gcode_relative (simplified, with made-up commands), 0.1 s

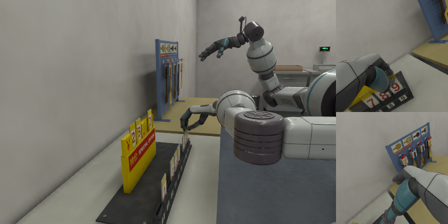R 519 -588 445, 72 37 -58, 43 -90 -5, 119, tips 21 -14 152, 30 130 154, 6 130 155. L 652 -407 100, 36 -14 -92, -87 31 -39, 0, tips 25 -65 147, 30 -82 156, 5 -82 155. Camera 820 615 482, -5 -96 -27, -100 6 -2

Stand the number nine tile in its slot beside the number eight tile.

T2 G91 G1 X0.0 Y-0.2 Z-2.1
